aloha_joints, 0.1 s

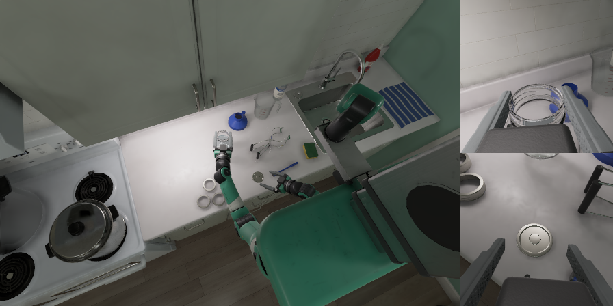R joints -31 -18 108 0 -42 -1, 302 -20 64, 64 38 -67, 51 -86 0, 80. L joints 4 14 82 55 -30 -57, 563 138 212, 91 -35 -21, -36 -93 -1, 62. Torso joints 557. Base. Camera 61 333 1181, 37 -18 -91, -36 -93 4
[0.067, 0.242, 1.425, 0.954, -0.524, -0.988, 0.78, -0.533, -0.318, 1.888, 0.005, -0.733, -0.010, 0.99, 0.557, 0.000, 0.000, 0.000]

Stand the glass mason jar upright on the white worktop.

[0.063, 0.269, 1.329, 1.054, -0.485, -1.102, 0.65, -0.530, -0.316, 1.884, 0.014, -0.733, -0.019, 0.99, 0.557, 0.000, 0.000, 0.000]
